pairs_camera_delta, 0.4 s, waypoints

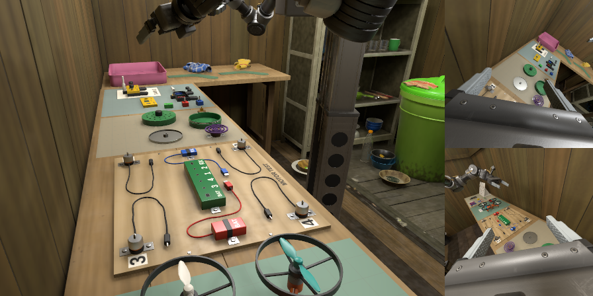R -75 -569 1274, -31 61 -73, -95 -19 25, 110. L -149 -287 766, -56 9 82, 72 -44 54, 110. Base. Camera 449, 0 -91 -41

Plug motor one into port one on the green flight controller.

R: position x=+0 y=+0 z=+0 rotation rx=-0.1 ry=+0.0 rz=+0.0 | L: position x=-13 y=+70 z=+26 rotation rx=+13.9 ry=-2.5 rz=-37.5 | base forward=+0 left=+0 turn_left=+0.0
